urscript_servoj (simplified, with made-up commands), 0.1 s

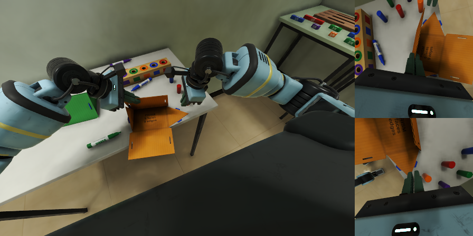R joints 85 43 -53 117 -115 94 -17, 498 -175 68, 21 19 -96, 96 -22 16, 5. L joints 95 24 -63 94 -103 71 -48, 556 -8 91, 12 -58 -81, -93 23 -30, 1. Torso joints 342. Base. Camera 200 -26 469, 50 -20 -84, -38 -93 0
right: servoj([1.4832, 0.7504, -0.9317, 2.0488, -2.0084, 1.6438, -0.2910])
right: rq_move(243)
left: servoj([1.6608, 0.4127, -1.1013, 1.6404, -1.7974, 1.2438, -0.8396])
left: rq_move(253)
set_torso([0.342])
set_base([0.000, 0.000, 0.0000])

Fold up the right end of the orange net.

right: servoj([1.5129, 0.7355, -0.9738, 2.0085, -1.9695, 1.7629, -0.2694])
right: rq_move(245)
left: servoj([1.6602, 0.4127, -1.1013, 1.6406, -1.7979, 1.2428, -0.8403])
left: rq_move(254)
